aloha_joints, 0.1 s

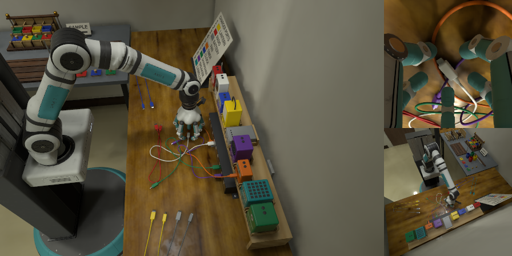R joints -11 27 100 -9 56 116, 587 71 20, -2 -14 -99, -16 -98 14, 52, tips 0 -34 146, 32 -10 147, 20 28 147, -21 28 146, -32 -11 147. Torso joints 471. Base. Camera 507 -609 906, 9 62 -78, 99 -13 1
[-0.194, 0.474, 1.745, -0.156, 0.976, 2.023, 0.33, 0.000, -0.034, 0.146, 0.032, -0.010, 0.147, 0.020, 0.028, 0.147, -0.021, 0.028, 0.146, -0.032, -0.011, 0.147, 0.471, 0.000, 0.000, 0.000]

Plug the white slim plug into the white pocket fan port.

[-0.194, 0.475, 1.745, -0.157, 0.977, 2.023, 0.27, 0.000, -0.030, 0.146, 0.028, -0.009, 0.147, 0.017, 0.023, 0.147, -0.018, 0.024, 0.146, -0.028, -0.009, 0.147, 0.470, 0.000, 0.000, 0.000]
